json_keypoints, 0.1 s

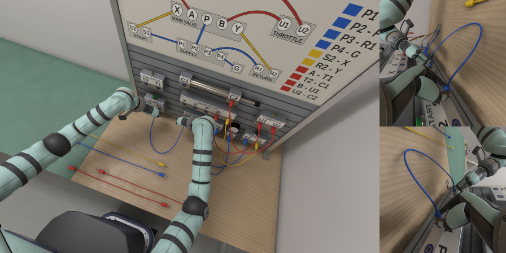R 687 -158 90, 55 -2 -83, -3 100 -4, 2, tips 13 29 104, 14 50 105, 6 38 53. L 684 -12 90, 54 4 -84, -1 100 5, 1, tips 12 -31 104, 13 -52 105, 6 -38 53. Base. Camera 262 -249 809, 50 8 -86, 33 -94 11
{"right": {"points": [620.4, -155.7, 190.0, 687.1, -169.7, 90.6, 686.5, -147.3, 89.6], "thumb": [13.4, 28.8, 104.3], "index": [14.0, 50.1, 105.2], "middle": [5.5, 37.7, 53.3]}, "left": {"points": [619.0, -17.2, 190.4, 684.3, -1.1, 90.4, 684.5, -22.5, 89.5], "thumb": [12.3, -30.6, 104.2], "index": [13.3, -51.7, 105.1], "middle": [5.6, -37.8, 52.5]}, "base": [0.0, 0.0, 0.000]}

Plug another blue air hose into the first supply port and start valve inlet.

{"right": {"points": [625.5, -156.2, 190.0, 692.1, -168.9, 90.5, 691.6, -148.9, 89.6], "thumb": [13.7, 37.5, 102.2], "index": [15.1, 41.9, 102.7], "middle": [5.5, 37.7, 53.2]}, "left": {"points": [624.1, -17.0, 189.8, 689.3, -1.6, 89.8, 689.6, -21.5, 88.9], "thumb": [13.7, -47.7, 97.7], "index": [15.7, -34.7, 98.6], "middle": [5.6, -37.8, 53.0]}, "base": [0.1, 0.2, 0.000]}
